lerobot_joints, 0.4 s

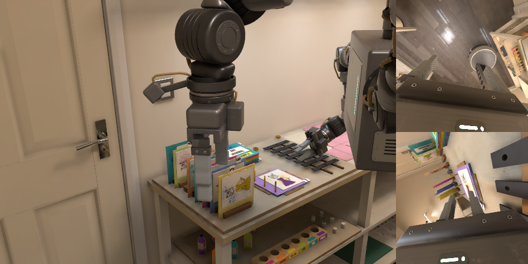R joints 20 83 -116 99 59 31 -29, 255 -450 867, 67 65 -37, -34 -18 -92, 31. L joints -7 134 10 112 -71 39 126, 383 501 1247, 0 0 -100, 0 -100 0, 110. Torso joints 812. Base. Camera 258 1029 1521, 25 -90 -35, -97 -25 -4
{"right_j1.pos": 19.8, "right_j2.pos": 82.5, "right_j3.pos": -116.3, "right_j4.pos": 98.8, "right_j5.pos": 58.9, "right_j6.pos": 30.5, "right_j7.pos": -28.7, "right_grip.pos": 29, "left_j1.pos": -7.5, "left_j2.pos": 133.6, "left_j3.pos": 10.1, "left_j4.pos": 111.9, "left_j5.pos": -70.6, "left_j6.pos": 39.3, "left_j7.pos": 125.9, "left_grip.pos": 100, "t1.pos": 811.8, "forward.pos": 0.0, "left.pos": 0.0, "turn_left.pos": 0.0}

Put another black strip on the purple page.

{"right_j1.pos": 19.5, "right_j2.pos": 88.9, "right_j3.pos": -116.4, "right_j4.pos": 110.7, "right_j5.pos": 51.3, "right_j6.pos": 16.1, "right_j7.pos": -25.3, "right_grip.pos": 29, "left_j1.pos": -7.5, "left_j2.pos": 133.6, "left_j3.pos": 10.1, "left_j4.pos": 111.9, "left_j5.pos": -70.6, "left_j6.pos": 39.3, "left_j7.pos": 125.8, "left_grip.pos": 100, "t1.pos": 811.9, "forward.pos": -0.3, "left.pos": 0.0, "turn_left.pos": 0.0}
